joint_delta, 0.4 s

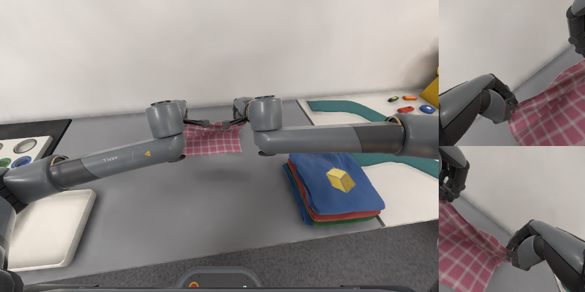R joints 73 64 -86 124 23 -63 91, 591 -68 876, 26 3 -97, 96 14 26, 0, tips 17 43 122, 25 58 124, 6 59 125, -13 53 121. L joints 44 56 -58 126 14 -84 82, 579 125 876, 27 4 -96, -95 -13 -27, 0, tips 16 -49 119, 24 -57 124, 6 -56 124, -13 -51 121. Torso joints 544. Base. Head 0 50. Camera 127 0 1295, 64 0 -77, 0 -100 0

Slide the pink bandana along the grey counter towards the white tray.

R581522542517724464408500t504529484i498482492m500488495r500500500 L550500576529685409454500t505478488i498520491m500509496r500500500 T502 E500500
